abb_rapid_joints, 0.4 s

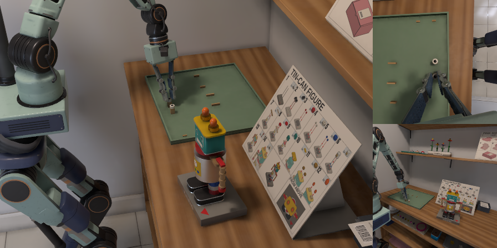R joints -46 33 -25 118 -3 32 99, 436 113 57, 8 -24 -97, -95 -31 -1, 15. Torso joints 344. Base. Camera 222 -1551 1012, 14 83 -54, 98 -18 -4
MoveAbsJ [-46.0,33.2,-24.7,118.3,-2.6,32.4,98.8], vmax, fine, tool0;
g_MoveTo 15.2;
Set_torso [343.6];
Set_base [0.0,0.0,0.0];

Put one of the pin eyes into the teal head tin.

MoveAbsJ [-44.2,24.7,-26.4,117.8,-2.7,41.3,95.9], vmax, fine, tool0;
g_MoveTo 0.0;
Set_base [-0.1,0.1,0.0];
